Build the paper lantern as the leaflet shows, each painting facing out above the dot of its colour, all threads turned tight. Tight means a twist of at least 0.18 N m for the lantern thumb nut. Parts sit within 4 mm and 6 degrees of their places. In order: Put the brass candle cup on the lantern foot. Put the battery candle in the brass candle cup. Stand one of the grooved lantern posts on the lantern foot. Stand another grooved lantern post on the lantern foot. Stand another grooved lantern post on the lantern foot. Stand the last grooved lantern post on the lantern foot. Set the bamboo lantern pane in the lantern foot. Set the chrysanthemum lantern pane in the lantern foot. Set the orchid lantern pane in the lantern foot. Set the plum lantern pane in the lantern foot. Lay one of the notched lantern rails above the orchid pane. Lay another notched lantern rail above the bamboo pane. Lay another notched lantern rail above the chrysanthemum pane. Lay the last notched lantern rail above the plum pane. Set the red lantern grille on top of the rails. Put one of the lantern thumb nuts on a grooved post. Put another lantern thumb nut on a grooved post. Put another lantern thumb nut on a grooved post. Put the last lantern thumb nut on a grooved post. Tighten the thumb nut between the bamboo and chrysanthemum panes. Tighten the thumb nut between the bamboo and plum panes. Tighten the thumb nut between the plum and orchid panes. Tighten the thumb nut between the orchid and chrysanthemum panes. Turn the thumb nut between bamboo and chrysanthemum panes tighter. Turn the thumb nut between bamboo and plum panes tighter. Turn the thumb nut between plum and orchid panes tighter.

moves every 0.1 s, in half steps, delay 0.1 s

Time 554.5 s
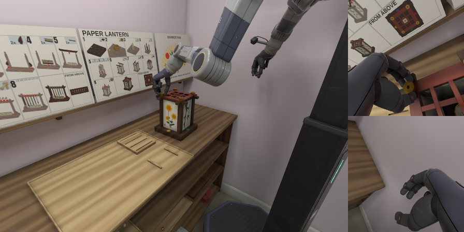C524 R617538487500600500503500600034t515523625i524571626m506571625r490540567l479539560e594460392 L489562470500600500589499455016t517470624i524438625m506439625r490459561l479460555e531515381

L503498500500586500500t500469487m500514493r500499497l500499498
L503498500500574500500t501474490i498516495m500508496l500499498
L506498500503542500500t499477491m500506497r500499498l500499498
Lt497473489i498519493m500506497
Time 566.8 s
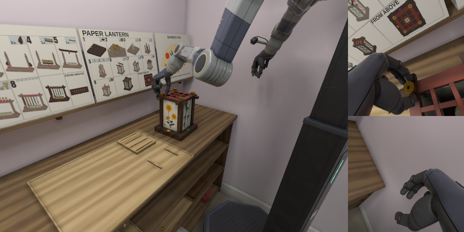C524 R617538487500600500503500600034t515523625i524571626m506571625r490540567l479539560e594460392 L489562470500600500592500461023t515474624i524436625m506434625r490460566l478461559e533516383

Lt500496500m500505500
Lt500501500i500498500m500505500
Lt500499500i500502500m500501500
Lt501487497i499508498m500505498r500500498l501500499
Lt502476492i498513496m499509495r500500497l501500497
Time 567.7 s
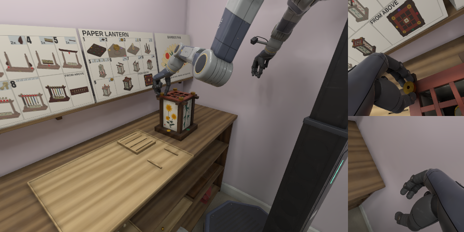C524 R617538487500600500503500600034t515523625i524571626m506571625r490540567l479539560e594460392 L489562470500600500591500459017t516471624i524439626m506439625r491460563l479461556e533516383

L504498499500580500500t500474490i497513495m500511495r499500497l500500498
L503498500500586500500t499471489i497515494m500511495l500500498
L503500500501566499500t500474490i497517494m500508496r500499497l500499498
L506498500501532499500t499474489i497519492e470482484
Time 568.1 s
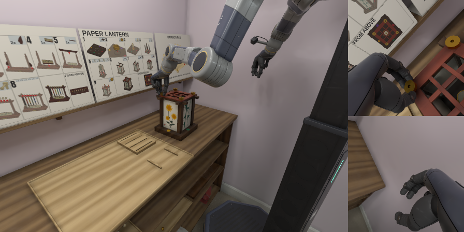C524 R617538486500600500503500600034t515523625i524571626m506571625r490540567l479539560e594461392 L488562470500600499558500418015t517469624i523436626m506443624r490460560l479461553e529513375

Lt498472488i497521492m500506497r500499498l500499499
Lt497472488l500499499
Lt496472489r499499498
L504498499500500500500
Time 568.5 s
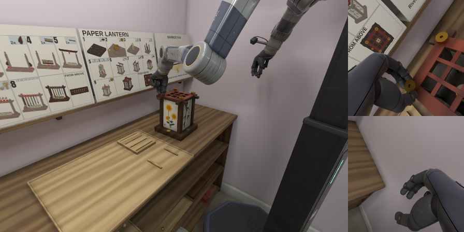C524 R617538487500600500503500600034t515523625i524571626m506571625r490540567l479539560e594461392 L488562470500600500546500411014t519469624i522436626m506443623r490459557l479459552e525511373

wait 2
Lt495472488r500499499l500499500
L503498500
hold
Lt494472488r500499500
hold
Lt497480493i500516495m500504498
L506498500500500500500t499494499i500505499m500501500
L507500502500498500500t501501500i499499500m500499500r500501500
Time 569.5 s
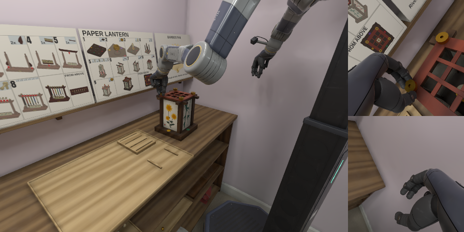C524 R617538487500600500503500600034t515523625i524571626m506571625r490540567l479539560e594461392 L488562470500600500546500411015t518469624i523436626m506443623r490457556l478458551e525511373

L507500502500488500500t500502500i499498500m500498500
L508500500500474500500t500503500i499497500m500496500
L508500500500448500500t500503500i500496500m500494500
L507500502499426501500t499507500i501495500m500488501r500500503l500501501e536520540
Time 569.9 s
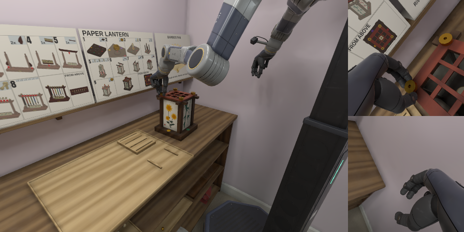C524 R617538486500600500503500600034t515523625i524571626m506571625r490540567l479539560e594461392 L488562470500600500555500417020t518472624i522433626m506440624r490458556l478458551e529513374

L503498500499416501500t498505500i501496499m500487501r500501504l501503504
L501498499499422501500t497503500i501498499m500492501r500502507l501502506
L501498499501452501500m500499500l500500504
Li501500500r500501505l500500503
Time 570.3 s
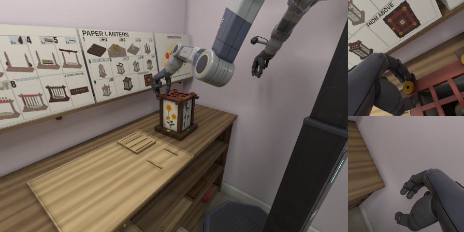C524 R618538487500600500503500600034t515523625i524571626m506571625r490540567l479539560e594461392 L489562470501600500591499459035t516478624i523429625m506427625r490459561l479460555e534516383

Lr500500502
Lr500500502
Ll500500501
hold
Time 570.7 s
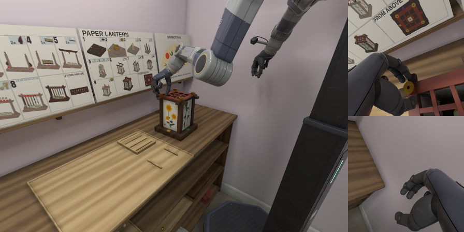C524 R617538486500600500503500600034t515523625i524571626m506571625r490540567l479539560e594460392 L489562470500600500594500466034t515478624i524428625m506428625r490460565l478460558e534516384

L503486500l501500501
L501468499
L510466493
L525476483e512506489
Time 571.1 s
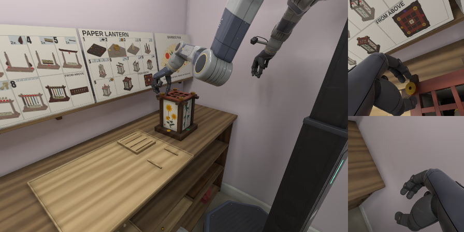C524 R617538487500600500503500600034t515523625i524571626m506571625r490540567l479539560e594460392 L489559470500600500594500466034t515478624i524428625m506428625r490460566l479460559e533516384

L547492468497500500500
L564500455
L570502452
L563500462
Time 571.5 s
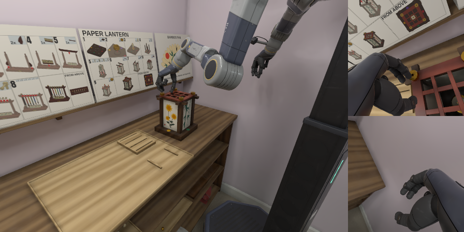C524 R617538487500600500503500600034t515523625i524571626m506571625r490540567l479539560e594461392 L497557464500600499594500466034t515478624i524428625m506428625r490460566l479460559e545519380

L557500467500500500500e665494523
L551502467e639480519
L545504467
L529502476
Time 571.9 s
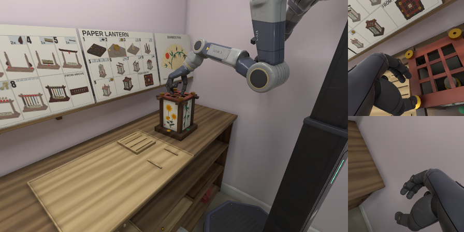C524 R618538487500600500503500600034t515523625i524571626m506571625r490540567l479539560e594460392 L510557456500600500594500466034t515478624i524428625m506428625r490460566l479460559e578519383

hold
L502500496
hold
hold
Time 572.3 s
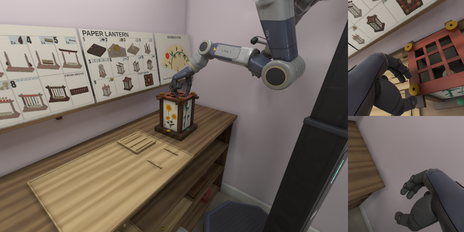C524 R617538487500600500503500600034t515523625i524571626m506571625r490540567l479539560e594461392 L513557453500600500594500466034t515478624i524428625m506428625r490460566l479460559e586516383

hold
L503510500
L504522499
L504522499
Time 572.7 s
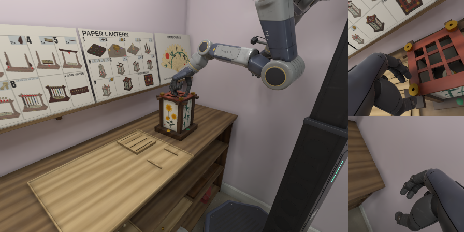C524 R617538487500600500503500600034t515523625i524571626m506571625r490540567l479539560e594461392 L513558453500600499594500466034t515478624i524428625m506428625r490460566l479460559e586516383

L503514500
L501506499
hold
hold
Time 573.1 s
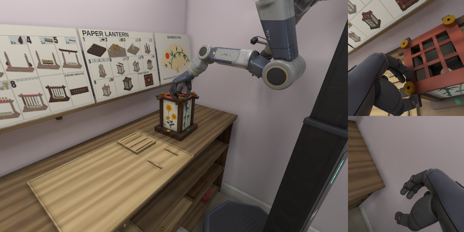C524 R617538487500600500503500600034t515523625i524571626m506571625r490540567l479539560e594461392 L513562453500600499594500466034t515478624i524428625m506428625r490460566l479460559e587516382

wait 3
L499500499
hold
L501498499
hold
